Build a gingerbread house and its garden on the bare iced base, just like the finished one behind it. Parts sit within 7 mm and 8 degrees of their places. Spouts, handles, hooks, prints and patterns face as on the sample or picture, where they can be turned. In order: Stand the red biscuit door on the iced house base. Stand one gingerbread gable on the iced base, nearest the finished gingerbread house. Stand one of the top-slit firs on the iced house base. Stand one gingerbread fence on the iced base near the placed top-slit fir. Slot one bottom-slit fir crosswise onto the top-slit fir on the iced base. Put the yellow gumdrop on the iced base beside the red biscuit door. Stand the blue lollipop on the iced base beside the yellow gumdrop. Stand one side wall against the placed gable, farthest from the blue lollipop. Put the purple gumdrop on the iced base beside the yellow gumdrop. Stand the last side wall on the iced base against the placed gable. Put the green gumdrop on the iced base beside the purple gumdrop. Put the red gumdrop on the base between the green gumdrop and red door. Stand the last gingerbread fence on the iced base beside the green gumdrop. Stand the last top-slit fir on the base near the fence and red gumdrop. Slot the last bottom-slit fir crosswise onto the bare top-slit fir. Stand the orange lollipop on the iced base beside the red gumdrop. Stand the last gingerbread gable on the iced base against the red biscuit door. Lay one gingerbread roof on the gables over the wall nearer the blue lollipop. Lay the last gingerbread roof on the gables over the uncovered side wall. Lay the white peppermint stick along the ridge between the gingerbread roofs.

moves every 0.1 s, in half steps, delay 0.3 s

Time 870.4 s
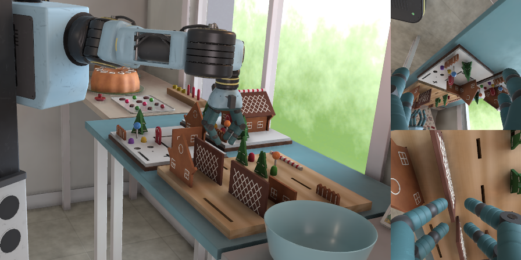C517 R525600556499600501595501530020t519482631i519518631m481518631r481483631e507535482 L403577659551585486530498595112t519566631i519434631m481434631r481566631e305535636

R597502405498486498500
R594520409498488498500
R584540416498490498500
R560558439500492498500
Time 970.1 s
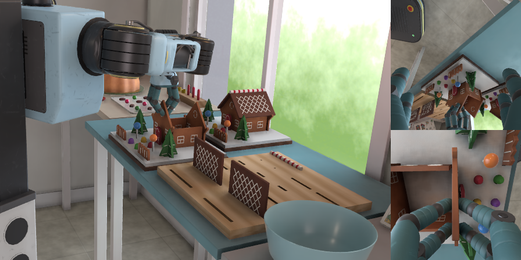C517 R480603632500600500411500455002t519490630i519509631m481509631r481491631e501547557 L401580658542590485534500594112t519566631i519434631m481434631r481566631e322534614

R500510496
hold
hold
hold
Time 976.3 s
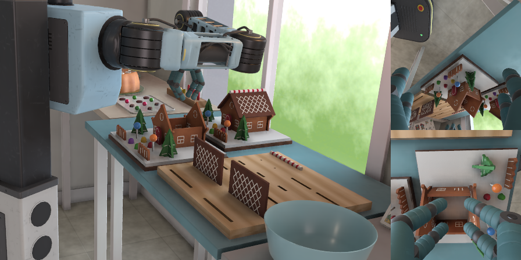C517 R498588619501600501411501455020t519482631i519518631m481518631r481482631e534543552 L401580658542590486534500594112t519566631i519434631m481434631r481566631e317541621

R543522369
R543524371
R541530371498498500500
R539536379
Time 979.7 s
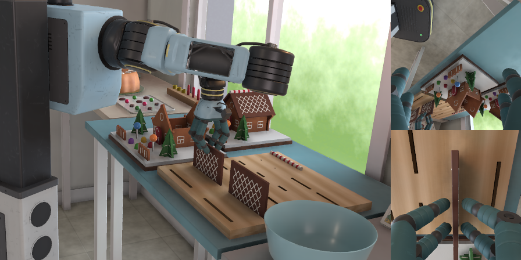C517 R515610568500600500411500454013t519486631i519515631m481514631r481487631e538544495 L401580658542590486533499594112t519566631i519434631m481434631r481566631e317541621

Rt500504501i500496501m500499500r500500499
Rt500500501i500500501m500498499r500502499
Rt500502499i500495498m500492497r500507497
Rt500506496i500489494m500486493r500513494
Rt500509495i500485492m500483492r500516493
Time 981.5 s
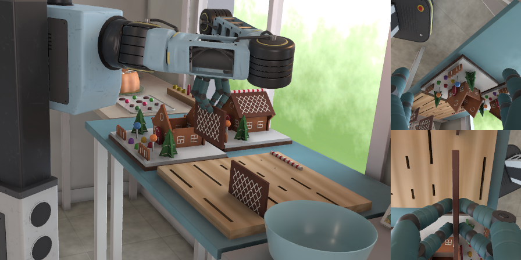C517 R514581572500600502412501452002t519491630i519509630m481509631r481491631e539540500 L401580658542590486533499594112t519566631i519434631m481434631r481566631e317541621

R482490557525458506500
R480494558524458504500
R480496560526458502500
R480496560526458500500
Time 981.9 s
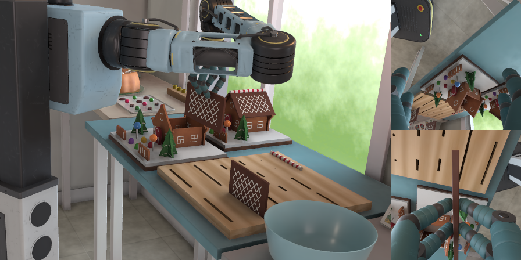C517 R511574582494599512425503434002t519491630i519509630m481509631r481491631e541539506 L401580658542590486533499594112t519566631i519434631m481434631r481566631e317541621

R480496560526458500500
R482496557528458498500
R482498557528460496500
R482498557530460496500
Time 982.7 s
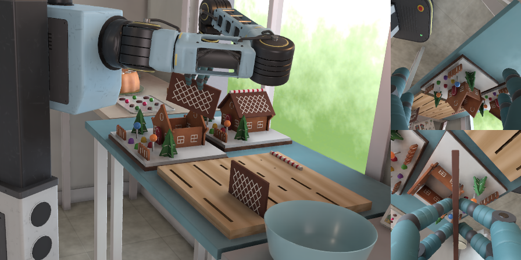C517 R504573603482592534466527410002t519491630i519509630m481509631r481491631e542542516 L401580658542590486533499594112t519566631i519434631m481434631r481566631e317541621

R482498557531464492500
R482498557531464490500
R482498559533466488500
R480500560533466488500
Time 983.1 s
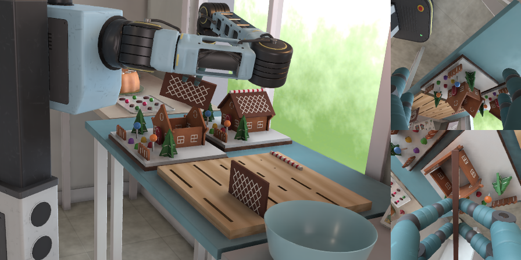C517 R501573614477586545488543411002t519491630i519509630m481509631r481491631e542544521 L401580658542590486533499594112t519566631i519434631m481434631r481566631e317541621

R482506557535466485500
R482514557535468485500
R482530555533472486500
R482548555527476488500
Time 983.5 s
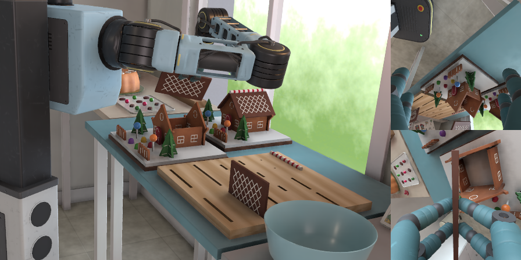C517 R497572625471579554510559420002t519491630i519509630m481509631r481491631e541546526 L401580658542590486533499594112t519566631i519434631m481434631r481566631e317541621

R485578545520484493500
R490602533
R495602514
R498582502
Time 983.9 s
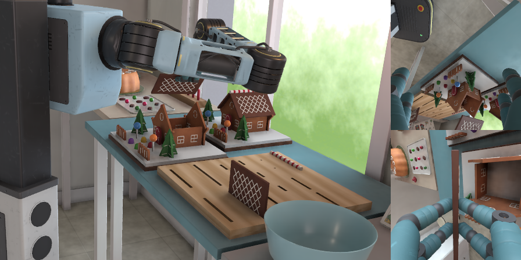C517 R494576636467571563528571435002t519491630i519509630m481509631r481491631e540550531 L401580658542590486533499594112t519566631i519434631m481434631r481566631e317541621

R498550496
hold
hold
hold
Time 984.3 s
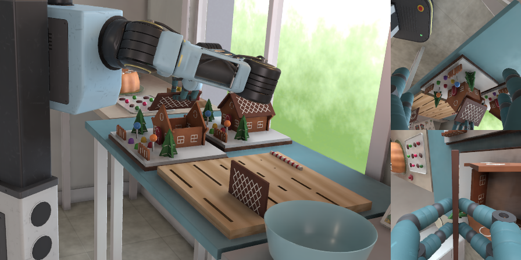C517 R493592640466568564532573439002t519491630i519509630m481509631r481491631e538557533 L401580658542590486533499594112t519566631i519434631m481434631r481566631e317541621

hold
R502500496
R502502496498500500500
R502504496498498500500
R500508498
R500510498
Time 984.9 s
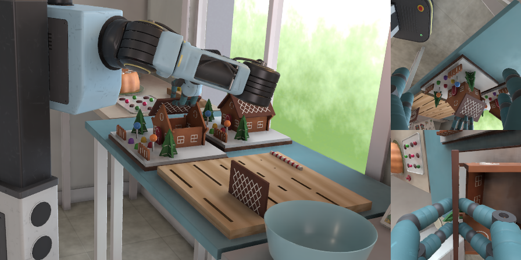C517 R493595640466568565531573439002t519491630i519509630m481509631r481491631e538559533 L401580658542590486533499594112t519566631i519434631m481434631r481566631e317541621

R500512498
R500510496
hold
hold
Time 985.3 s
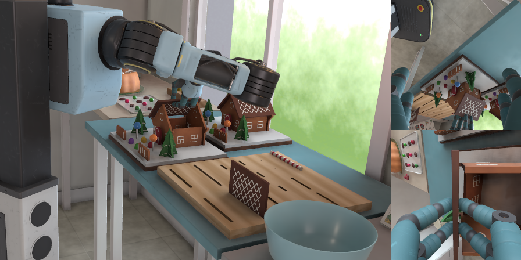C517 R493597640465569564532572439002t519491630i519509630m481509631r481491631e538559533 L401580658542590486533499594112t519566631i519434631m481434631r481566631e317541621

hold
hold
hold
hold
hold
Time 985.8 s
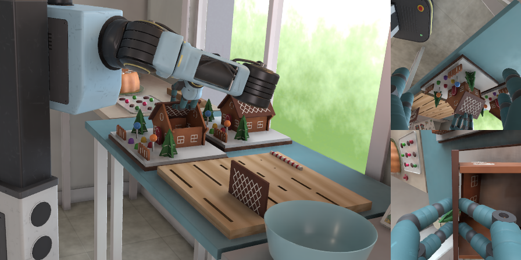C517 R493598640465569564532572439002t519491630i519509630m481509631r481491631e538560533 L401580658542590486533499594112t519566631i519434631m481434631r481566631e317541621

hold
Rt500504498i500493497m500492497r500508497
Rt500501500i500501500m500501500r500500501
Rt500498500i500502500m500502500r500498500
Rt500496500i500504500m500504500r500496500
Rt500492500i500507500m500508499r500492499
Ri500507500
Ri500505501
Ri500502500m500502500
R503492490
R509480479
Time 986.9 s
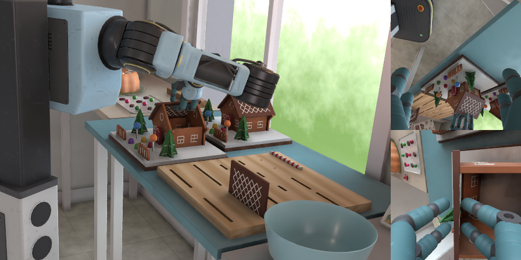C517 R493598640465569564532572439016t519484630i519516631m481516631r481484631e538560533 L401580658542590486533499594112t519566631i519434631m481434631r481566631e317541621

R514466473496500498500
R512458475490500495500
R507456485481500489500
R502456496473500486500e499460546
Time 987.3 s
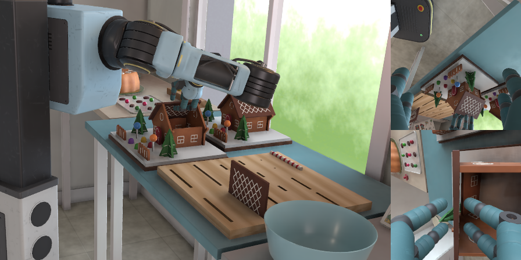C517 R493597639465569564532572439019t519482631i519518631m481518631r481482631e538559531 L401580658542590486534500594112t519566631i519434631m481434631r481566631e317541621

R498462502471500484500
R498470502475500486500
R498480500481500491500
hold
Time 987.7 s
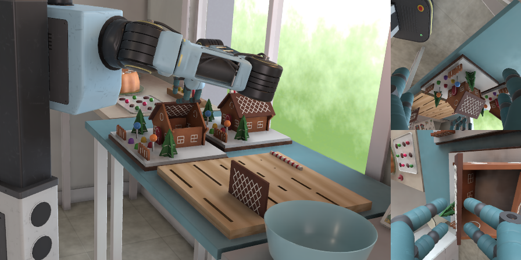C517 R495590636469576557535565433019t519482631i519518631m481518631r481482631e539554533 L401580658542590486533499594112t519566631i519434631m481434631r481566631e317541621

hold
hold
hold
R511490479500502500500
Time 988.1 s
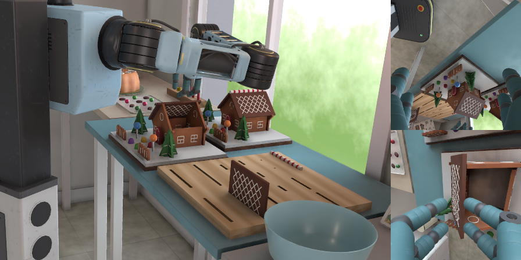C517 R495586636474584547539554425019t519482631i519518631m481518631r481482631e538550540 L401580658542590486533499594112t519566631i519434631m481434631r481566631e317541621

R521480458500506500500
R537482429498518504500
R546490410495530508500
R553502400491540513500
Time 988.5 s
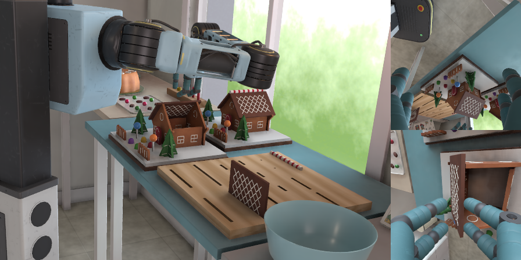C517 R495586635474585547538553425019t519482631i519518631m481518631r481482631e538549540 L401580658542590486533500594112t519566631i519434631m481434631r481566631e317541621

R555506398489544513500
R555510396487544513500
R553510396487544513500
R553510396487544513500
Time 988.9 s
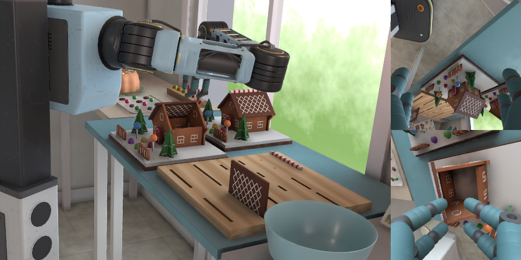C517 R503584621479585549522553418019t519482631i519518631m481518631r481482631e541548525 L401580658542590486534499594112t519566631i519434631m481434631r481566631e317541621

R553512396485544511500
R551512396483544511500
R551512396483544509500
R551510396483544509500
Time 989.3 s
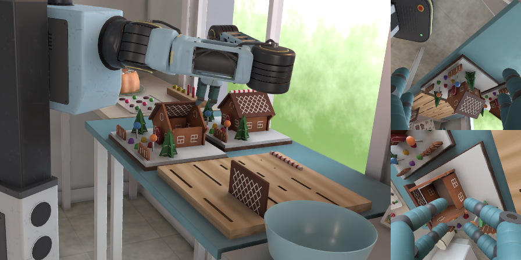C517 R513586603485587548496548412019t519482631i519518631m481518631r481482631e541545505 L401580658542590486534500594112t519566631i519434631m481434631r481566631e317541621

R551508396481544509500
R549510396481542509500
R549510396478542508500
R549510396478542508500e449476436
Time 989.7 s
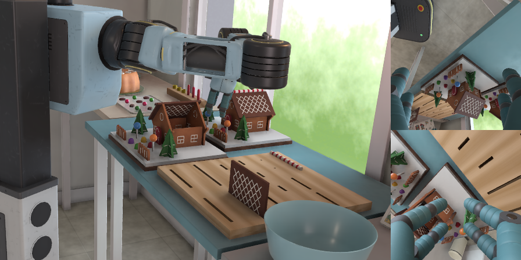C517 R522588586492590543470538413019t519482631i519518631m481518631r481482631e535539488 L401580658542590486534500594112t519566631i519434631m481434631r481566631e317541621

R546510394476542508500e450480444
R546510394476542506500e450482449
R544510392476542506500
R540510393474542506500
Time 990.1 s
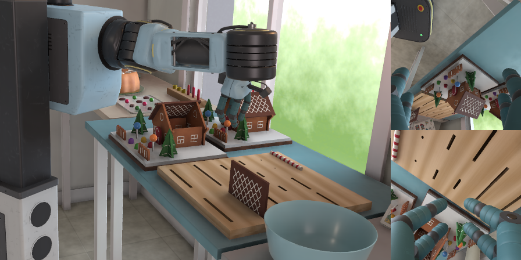C517 R530590568497594533447527419019t519482631i519518631m481518631r481482631e526534475 L401580658542590486534499594112t519566631i519434631m481434631r481566631e317541621

R534510391474542506500
R524510390472540504500
R512512387472540504500
R496524390474536502500e446474474
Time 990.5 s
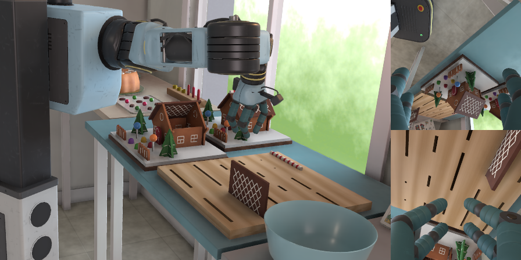C517 R538591550500598520428514432019t519482631i519518631m481518631r481482631e517530466 L402580658542590486534499594112t519566631i519434631m481434631r481566631e317541621

R487538399476532502500e450478476
R485552425484520501500
R489558455490510501500
R495544480
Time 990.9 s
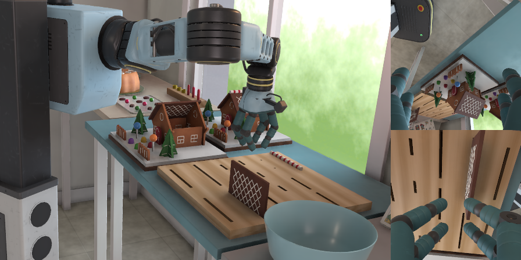C517 R540595531501600506414503449019t519482631i519518631m481518631r481482631e508525461 L402580658542590486534499594112t519566631i519434631m481434631r481566631e317541621

hold
hold
hold
hold
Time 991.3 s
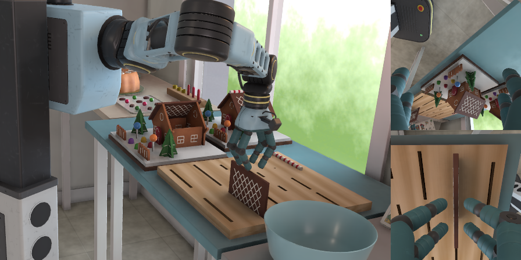C517 R538603523500600500411500454019t519482631i519518631m481518631r481482631e504523459 L401580658542590486533499594112t519566631i519434631m481434631r481566631e317540621

hold
hold
R500500500
hold
R500500500
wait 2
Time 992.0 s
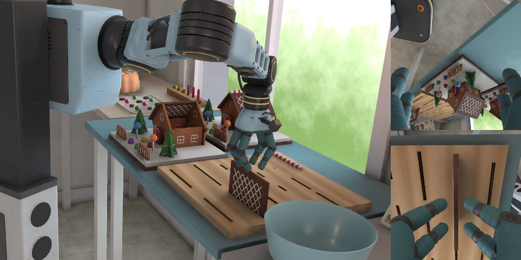C517 R538603523500600500411500454019t519482631i519518631m481518631r481482631e504523459 L401580658542590486533499594112t519566631i519434631m481434631r481566631e317540621

R498514500
R496526500
R496534500
R498530498
R500518498
hold
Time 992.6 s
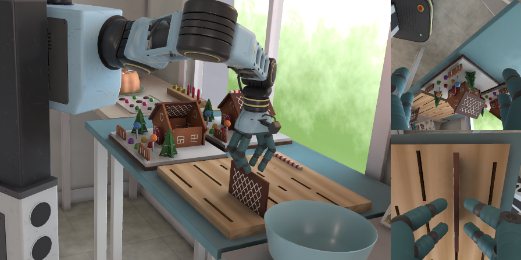C517 R538605523500600500411500454019t519482631i519518631m481518631r481482631e505523460 L401580658542590486533499594112t519566631i519434631m481434631r481566631e317540621

hold
R498500498
hold
hold
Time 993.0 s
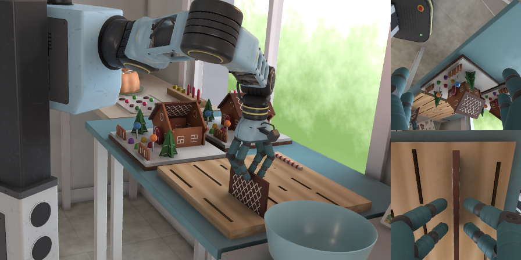C517 R538609523500600500411500454019t519482631i519518631m481518631r481482631e507523461 L401580658542590486533499594112t519566631i519434631m481434631r481566631e317540621

hold
Rt500504500i500496500m500495500r500504500
hold
Ri500496500r500504500
Rt500504500i500496500m500495500r500504500
Ri500496500m500495500r500504500
Rt500504500i500496500r500504500
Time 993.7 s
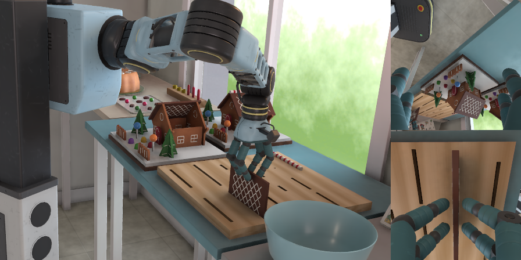C517 R538609523500600500411500454015t519485631i519516631m481515631r481484631e507523461 L401580658542590486533499594112t519566631i519434631m481434631r481566631e317540621

Rt500504500i500496500m500495500r500504500
Ri500496500m500495500r500504500
Rt500499500i500499500m500499499r500501500
Rt500503499i500494498m500493497r500506498
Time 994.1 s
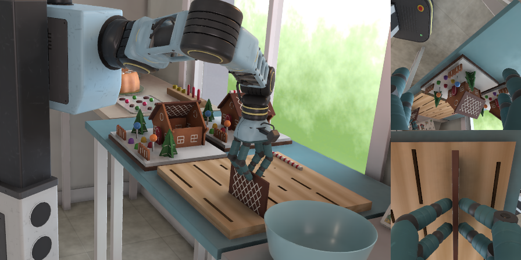C517 R538609523500600500411500454005t519489631i519511631m481510631r481489631e507523461 L401580658542590486533499594112t519566631i519434631m481434631r481566631e317540621

Rt500507497i500489495m500488494r500511495
Rt500509496i500486493m500485493r500515493
R500490500m500486493r500514493
R500476500i500488494
R500452504e485502491
R505428510e485504491
R512418529498494500500e510510501
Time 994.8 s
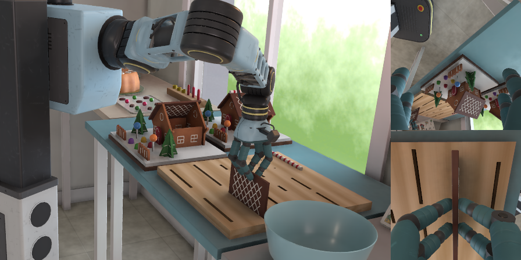C517 R538609523500600500411500454002t519490630i519509630m481508631r481490631e507523461 L402580658542590486533499594112t519566631i519434631m481434631r481566631e317540621

R524426554494480498500e552518526
R526446582490468497500e590530552
R517470601488460497500
R500486610486456497500
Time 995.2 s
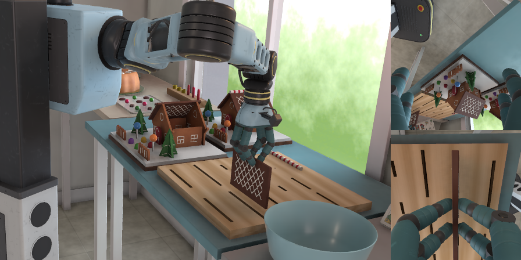C517 R538599525501600500411500454002t519491630i519509630m481508631r481490631e505524459 L401580658542590486534499594112t519566631i519434631m481434631r481566631e317541621

R480492612486454497500
R466492611486454497500
R456492608486456497500
R454492606486456499500
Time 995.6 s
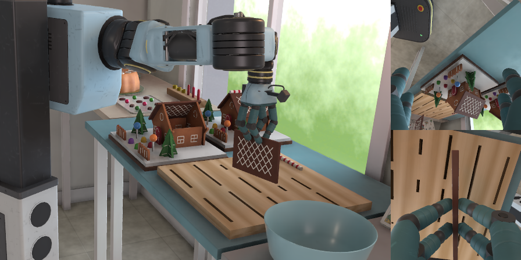C517 R542592540503600493423497436002t519491630i519509630m481508631r481490631e522530471 L402580658542590486533499594112t519566631i519434631m481434631r481566631e317541621

R451492604486456499500
R449492604484456501500e537554648
R447492602484456501500e523526651
R445492602484456503500e511504648
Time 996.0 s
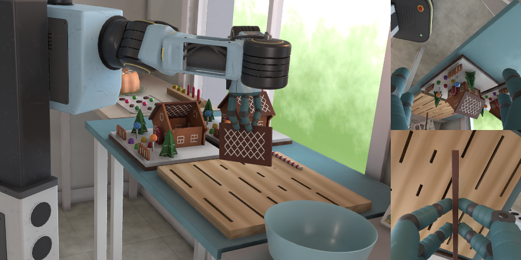C517 R536591559507599485442492419002t519491630i519509630m481508631r481490631e537541491 L401580658542590486533499594112t519566631i519434631m481434631r481566631e317541621

R443492602484456503500e500480642
R443492600482456505500e488464641
R445492600482456505500e478446636
R445490598482456505500e463438631 Le504500502
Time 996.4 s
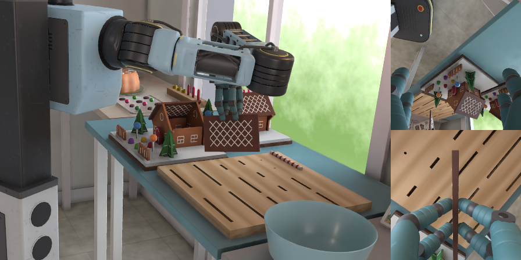C517 R527590577511597477466482408002t519491630i519509630m481508631r481490631e542547517 L402580658542590486533499594112t519566631i519434631m481434631r481566631e317541621

R445492598482458507500e451436626
R443492598482458507500e435436625
R443492598481458509500e420436618
R443492598481458509500e404442615
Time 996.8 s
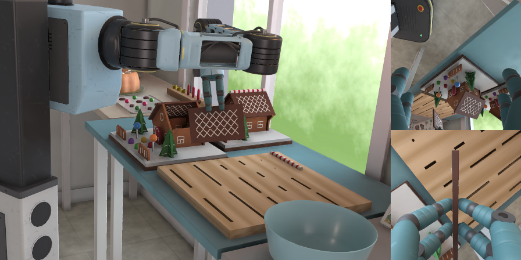C517 R519588593514594470488472405002t519491630i519509630m481508631r481490631e538540541 L401580658542590486533499594112t519566631i519434631m481434631r481566631e317541621

R445492598481460511500e390456610
R445496598483462511500e377472603
R445500598485464511500e367502596
R452510584489472509500
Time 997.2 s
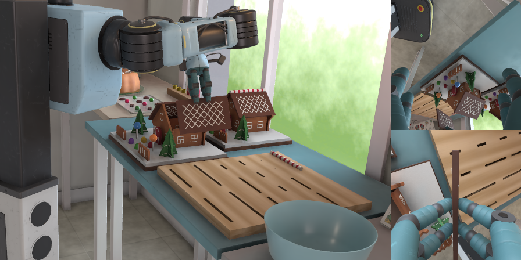C517 R508587612519590461516458411002t519491630i519509630m481508631r481490631e526529562 L401580658542590486533499594112t519566631i519434631m481434631r481566631e317541621

R464526557
R480530530
R493522509
hold
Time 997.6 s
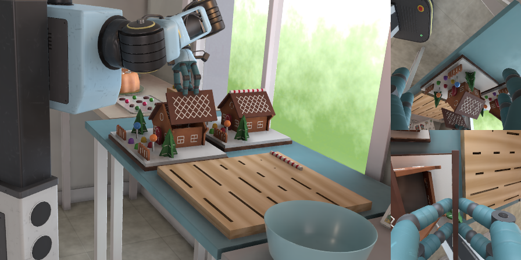C517 R499587629523587456537450421002t519491630i519509630m481508631r481490631e504527579 L401580658542590486533499594112t519566631i519434631m481434631r481566631e317541621

hold
hold
hold
hold
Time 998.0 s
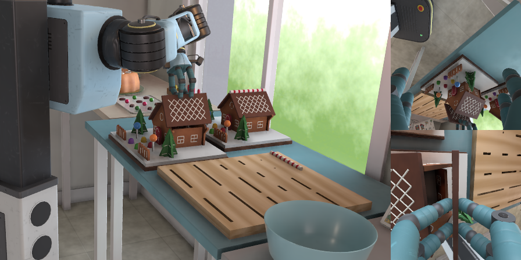C517 R496590633523587456539450423002t519491630i519509630m481508631r481490631e497531582 L401580658542590486534499594112t519566631i519434631m481434631r481566631e317541621

R502500496
R504500494
hold
hold
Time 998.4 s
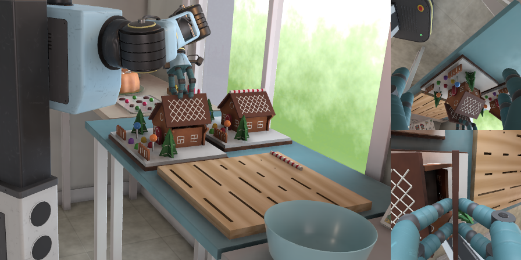C517 R496591633523587456539450423002t519491630i519509630m481508631r481490631e498531582 L401580658542590486533500594112t519566631i519434631m481434631r481566631e317541621

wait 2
R500500494498498502500
R500502494
R500506494
R500510496
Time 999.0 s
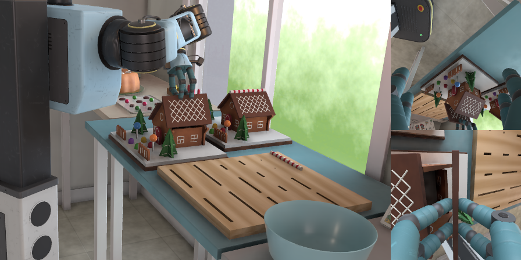C517 R497591633523587456539450423002t519491630i519509630m481508631r481490631e498531582 L401580658542590486533499594112t519566631i519434631m481434631r481566631e317541621

R500510496
R500510496
hold
hold
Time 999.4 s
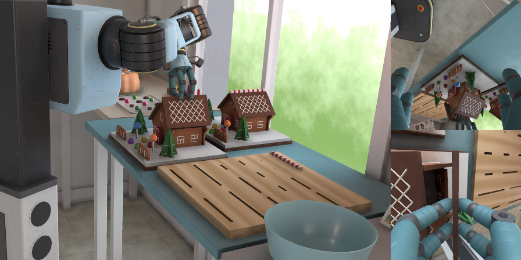C517 R496592633522587455541450423002t519491630i519509630m481508631r481490631e498532582 L401580658542590486533499594112t519566631i519434631m481434631r481566631e317541621

hold
hold
R502500496t500504498i500494497m500493497r500507497
Rt500499500i500499500m500499500r500499500
